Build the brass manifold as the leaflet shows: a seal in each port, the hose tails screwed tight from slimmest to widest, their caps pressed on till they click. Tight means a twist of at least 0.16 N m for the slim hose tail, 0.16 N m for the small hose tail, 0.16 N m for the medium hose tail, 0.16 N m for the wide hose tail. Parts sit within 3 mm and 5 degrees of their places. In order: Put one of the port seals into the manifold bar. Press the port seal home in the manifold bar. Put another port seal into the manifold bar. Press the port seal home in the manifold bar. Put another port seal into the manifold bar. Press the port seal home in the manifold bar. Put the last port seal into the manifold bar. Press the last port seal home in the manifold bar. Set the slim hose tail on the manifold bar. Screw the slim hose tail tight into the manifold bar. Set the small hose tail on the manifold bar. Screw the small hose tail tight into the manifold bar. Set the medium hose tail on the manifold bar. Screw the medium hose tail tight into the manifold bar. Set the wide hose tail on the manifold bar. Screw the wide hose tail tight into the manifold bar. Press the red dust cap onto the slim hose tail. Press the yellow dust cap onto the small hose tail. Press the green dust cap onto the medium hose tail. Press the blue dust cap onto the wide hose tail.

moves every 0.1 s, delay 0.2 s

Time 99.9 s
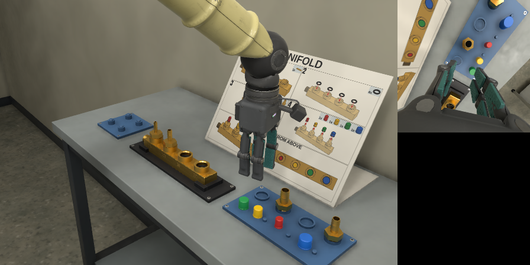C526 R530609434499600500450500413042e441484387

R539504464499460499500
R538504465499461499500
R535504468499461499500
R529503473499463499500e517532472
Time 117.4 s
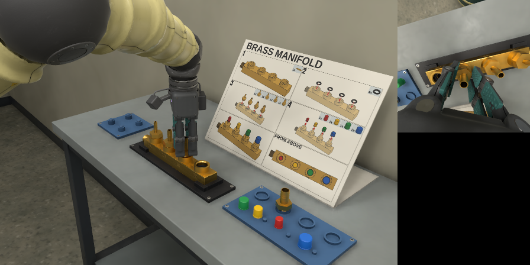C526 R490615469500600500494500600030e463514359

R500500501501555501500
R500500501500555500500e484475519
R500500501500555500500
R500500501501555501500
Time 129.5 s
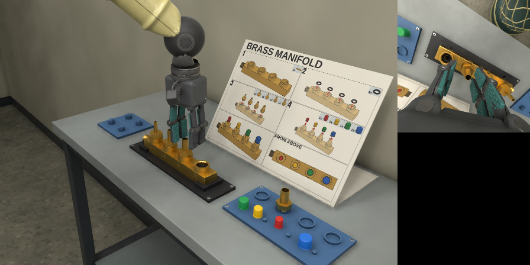C526 R493607466501600500417500556042e399475449

R535504474499449500500
R534504474500449499500e544507440
R535505473500449499500e542510439
R534506473499450499500e539514443
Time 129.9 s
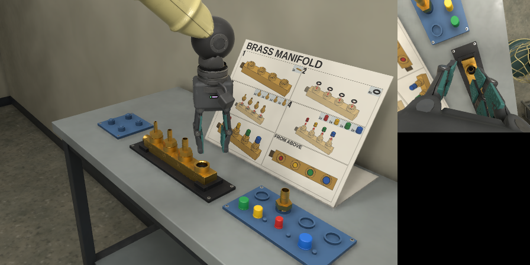C526 R508607455499600500401499484042e418474426

R534506474499450499500
R534505475499449499500
R533505474499449499500
R531505476499450499500
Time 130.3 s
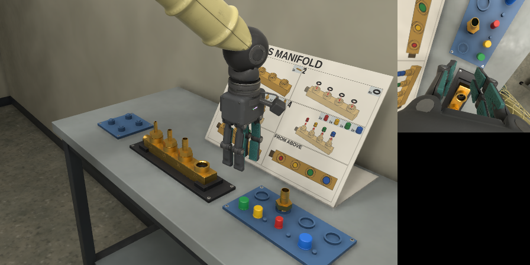C526 R523609444500600500441500419042e435480400

R527505479499450499500e526529452
R522504483499451499500e523529455
R517504487500455499500
R511503492500466499500
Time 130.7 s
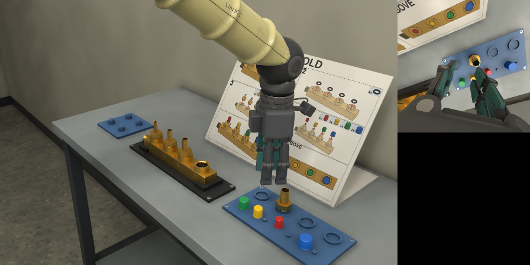C526 R537612433500600500515500401042e449492378

R505502496499479500500
R501500499499490500500
hold
hold
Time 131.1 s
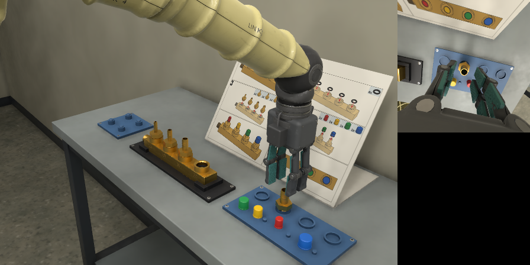C526 R542613429499600500562501422042e454500367

hold
hold
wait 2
R500507500
R500515500
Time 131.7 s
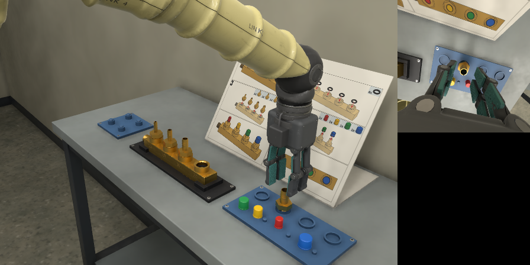C526 R542613429500600500564500423042e454501366

R499521500
R499520501
R499517501e506508500
R499513501
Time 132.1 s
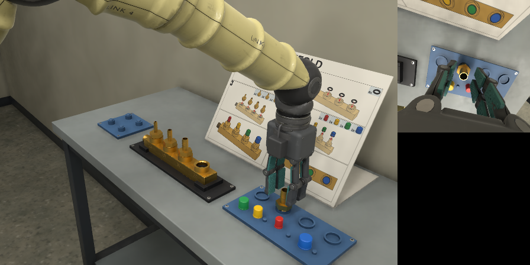C526 R542620429500600500564500423042e456502368

R500508500
R500502500
hold
R499499500
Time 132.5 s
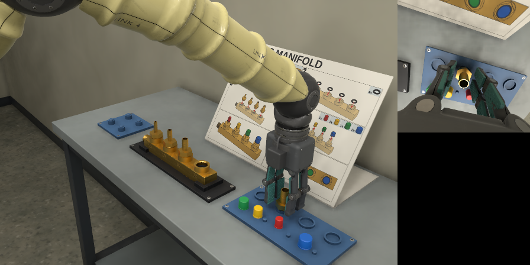C526 R543625429500600500564500423042e458505368

R499500500500501500478
hold
hold
hold
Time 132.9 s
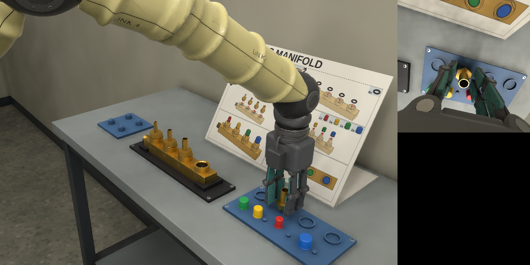C526 R542625429500600500563500423031e458505368

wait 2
R499492501
R497486502500498500500
R491481505500490499500
R485480509500480499500
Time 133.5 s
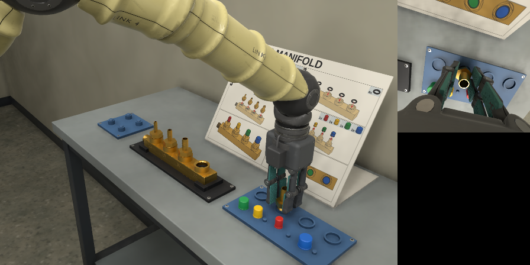C526 R542623429500600500564500423030e458505368

R478481514499466500500e495500481
R473486518499454500500
R472491519499448500500
R470493520499447500500e502512479
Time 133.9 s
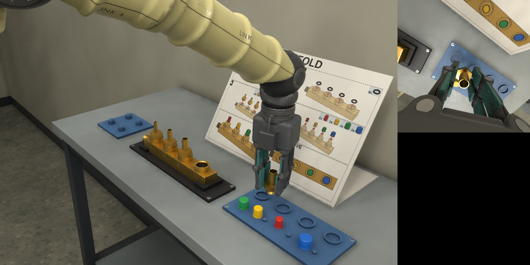C526 R535616434500600500589500454030e455502363

R469493521500447500500
R470494520500446500500
R470494520499446500500e506513486
R470495520499448500500e507514488
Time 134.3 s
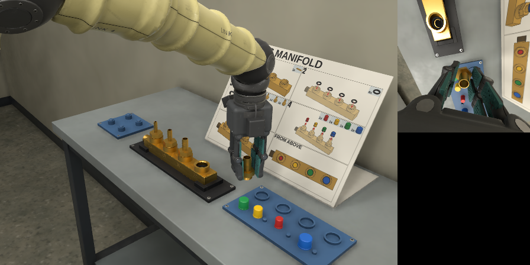C526 R522613442501600500595499532030e455506354

R471495519500448500500e506514490
R473495517500447500500e506514492
R476495516499446500500e508515494
R479496514499447500500e508515495
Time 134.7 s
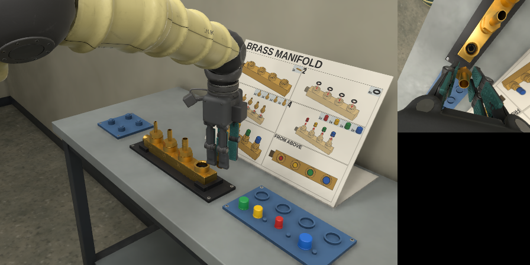C526 R510611450501600500543500590030e457512349

R484498511499449500500e508515495
R488498508500452500500
R491500506500463500500
R494501504500477500500
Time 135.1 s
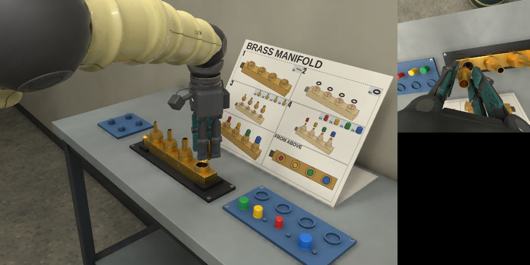C526 R502609456500600500465500594030e461518347

R497500502500489500500
hold
hold
R499500500500500500500
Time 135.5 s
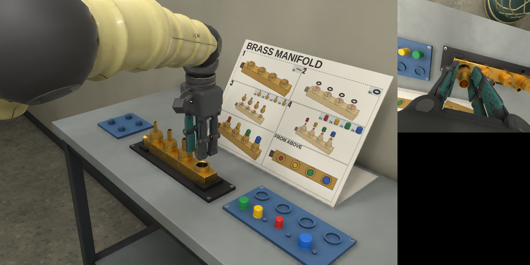C526 R499610457500600500439500579030e462521346

hold
hold
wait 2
R500507501
R500514501
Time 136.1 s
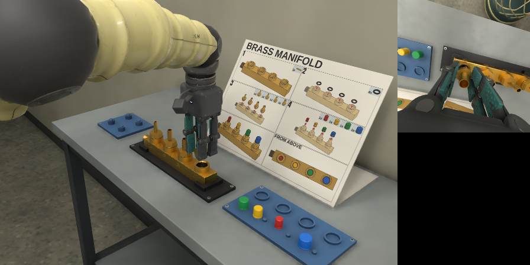C526 R499610457500600500439500579030e462521346

R500515501
R500510500500503500500
R499504500500522500500e499497503
R499503500501542500500
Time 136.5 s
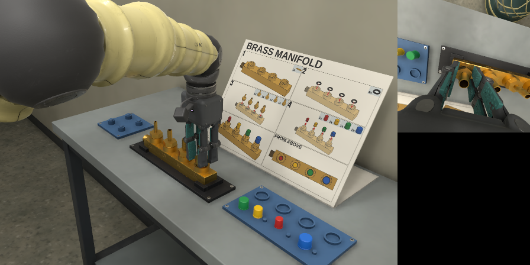C526 R500615457500600500439500579030e463522347

R499503500501551501500
R499503500501553501500e492481511
R499503500501554501500
R499503500501556501500
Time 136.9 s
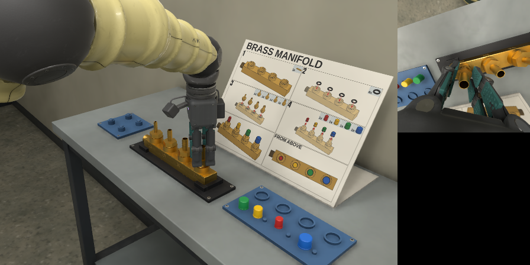C526 R500615457500600500495500600030e461517349

R499503501501556501500e489477517
R499503501501556501500
R499503501501556501500
R499503501501556501500e485474525
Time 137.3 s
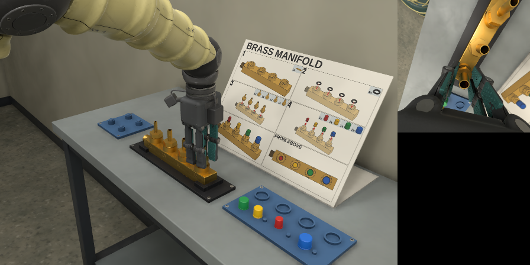C526 R500615457501600500563499578030e457507355

R499503501501556501500
R500503501501557501500
R500503501501556501500e482474533
R500503501501556501500
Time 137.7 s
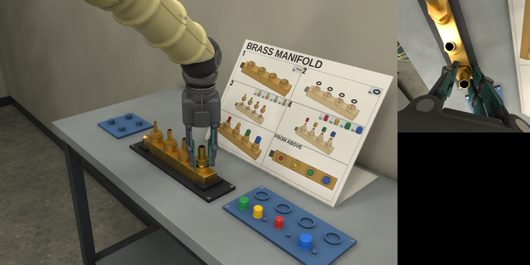C526 R500615457500600500600500495030e450496366

R500503501501556501500
R500503501500556501500e479479541
R500503501500556501500
R500503501501556501500
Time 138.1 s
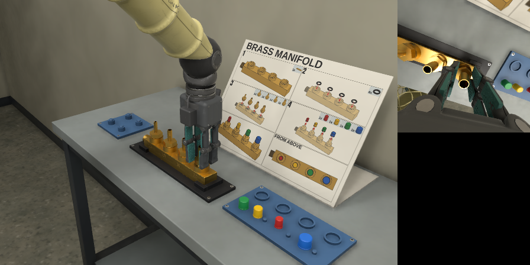C526 R500616457500600501563500422030e441484381

R500503501500556501500
R500503501500556501500e479489546
R500503501500556500500
R500503501500556500500
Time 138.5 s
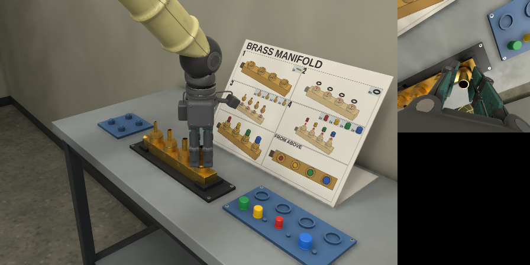C526 R500616457500600500484500401030e431477399

R500503501500557501500e480498546
R500503500501556501500
R500503500501556500500
R500503500500556500500
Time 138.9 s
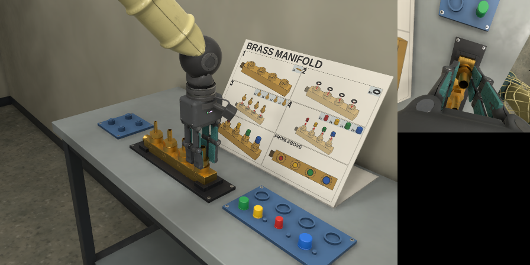C526 R500616457500600500422500437030e422474418

R499503500500556501500e481508549
R499503500500556501500
R499503500500556501500e483514547
R499503500500555501500
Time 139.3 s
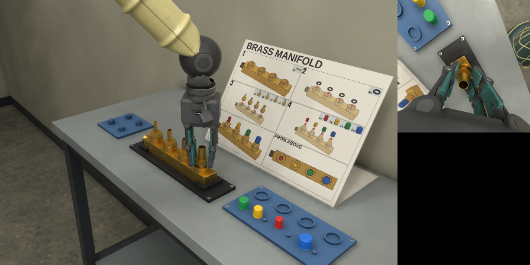C526 R500616457500600501401500515030e413476437

R499503500500537501500
R499503500499515501500
hold
hold
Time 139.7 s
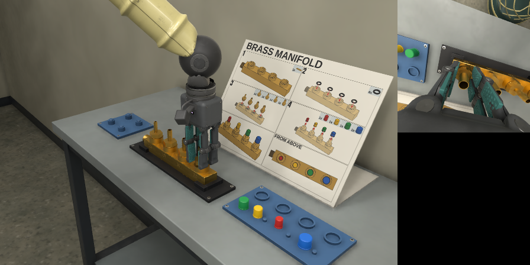C526 R500616457500600501437500578030e407481454

R499503500500501500514
R499503500500501500511
hold
hold
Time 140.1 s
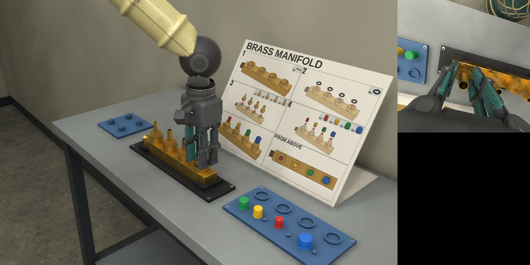C526 R500616457500600501439500579032e406482455

R499499500500491500500
R499499500499470500500
R500499500499452500500e515486461
R501499500500446500500
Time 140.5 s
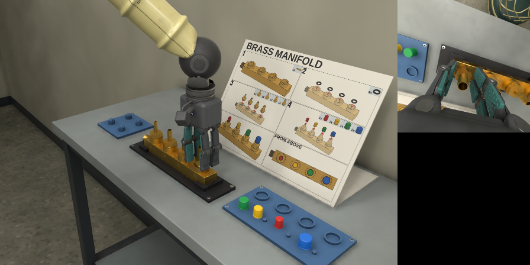C526 R500617457500600500430500572041e407481454

R500499500500445500500
R500499501499445499500
R499499501499445499500e519494454
R499499500500445500500
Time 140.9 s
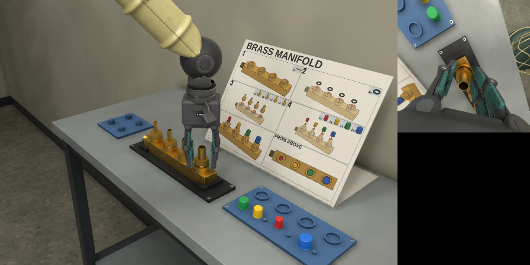C526 R500617457500600500400500498041e414476436

R500500499500446500500
R501500500499446499500
R500499501499445499500e522505455
R499499500500445500500
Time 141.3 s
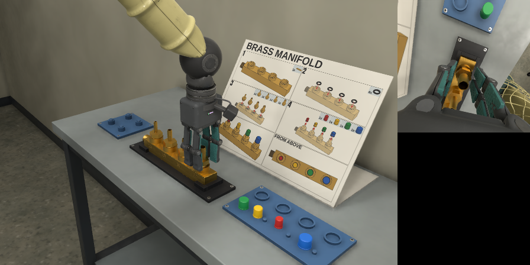C526 R500617457500600500435500424041e423474417

R500499499500446500500
R500500500499446499500
R499500501499445499500e523517457
R499499500499446500500
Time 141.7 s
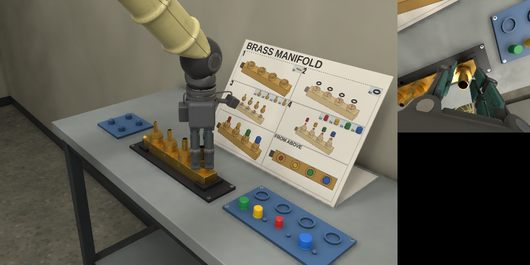C526 R500616457500600500513500401041e432477397

R500500499499445500500
R500500500499445499500e522524461
R499499502500445499500
R499499500500446500500
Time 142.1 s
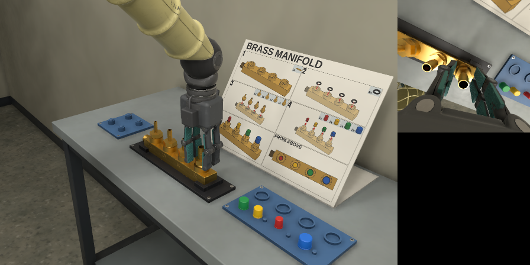C526 R500616457500600500582500443041e442485380

R500500500499445500500e520528470
R500501501499445499500
R500500500499445499500e517528474
R499499500500446499500
